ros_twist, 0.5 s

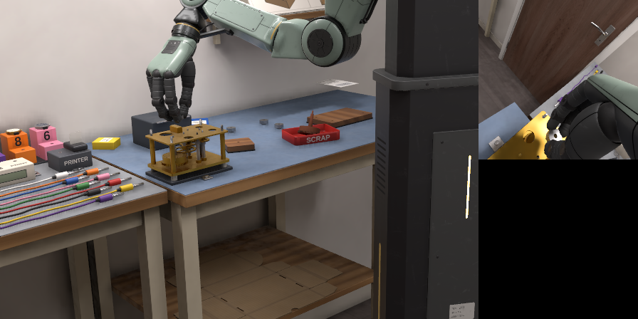R 324 443 147, 1 -1 -100, -72 69 -1, 14, tips 20 38 149, 31 71 150, 9 72 150, -14 52 68. Base. Camera -1268 537 510, 95 -14 -29, -15 -99 -4

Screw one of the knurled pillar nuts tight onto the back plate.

twist: {linear: {x: -0.081, y: 0.031, z: -0.029}, angular: {x: 0.00, y: 0.00, z: 0.11}}
gripper: {position: 0.000}
thumb: {thumb_x: 0.000, thumb_y: 0.000, thumb_z: 0.000}
index: {index_x: 0.000, index_y: 0.000, index_z: 0.000}
middle: {middle_x: 0.000, middle_y: 0.000, middle_z: 0.000}
ring: {ring_x: 0.000, ring_y: 0.000, ring_z: 0.000}
cmd_vel: {linear: {x: 0.000, y: 0.000}, angular: {z: 0.000}}
